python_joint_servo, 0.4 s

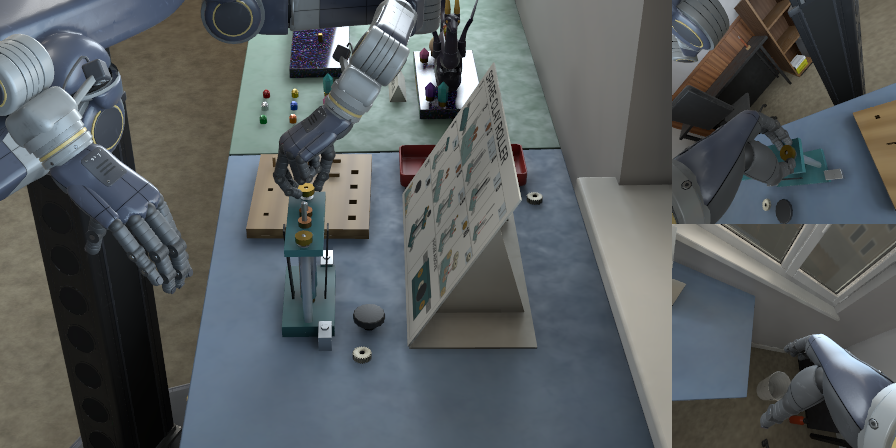R joints 93 93 -41 90 95 -102 1, 361 -471 386, 0 0 -100, 100 0 0, 96, tips 15 -12 123, 21 106 124, 4 106 125, -13 107 122, -28 104 102. L joints 29 87 -82 102 122 -82 -64, 309 17 183, 0 0 -100, 74 68 0, 18, tips 15 -31 123, 24 -64 125, 7 -64 125, -10 -43 56, -22 -42 51. Torso joints 546. Base. Camera 1014 -1256 1100, -38 73 -56, 90 44 -3
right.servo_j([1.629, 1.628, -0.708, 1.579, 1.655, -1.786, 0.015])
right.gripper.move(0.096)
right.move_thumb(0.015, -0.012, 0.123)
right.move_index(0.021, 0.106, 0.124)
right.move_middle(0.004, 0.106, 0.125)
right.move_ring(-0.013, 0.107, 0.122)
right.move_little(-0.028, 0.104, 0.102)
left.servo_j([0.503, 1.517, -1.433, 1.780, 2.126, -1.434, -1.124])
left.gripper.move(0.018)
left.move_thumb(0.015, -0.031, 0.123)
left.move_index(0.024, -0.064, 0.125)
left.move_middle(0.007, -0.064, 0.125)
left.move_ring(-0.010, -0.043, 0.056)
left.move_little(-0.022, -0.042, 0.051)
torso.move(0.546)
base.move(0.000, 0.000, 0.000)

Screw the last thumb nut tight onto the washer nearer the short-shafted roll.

right.servo_j([1.628, 1.633, -0.705, 1.577, 1.659, -1.789, 0.017])
left.servo_j([0.238, 1.570, -1.476, 1.553, 2.217, -1.777, -1.685])
left.gripper.move(0.019)
left.move_thumb(0.015, -0.030, 0.123)
left.move_index(0.024, -0.065, 0.125)
left.move_middle(0.007, -0.066, 0.125)
left.move_ring(-0.010, -0.044, 0.056)
torso.move(0.544)
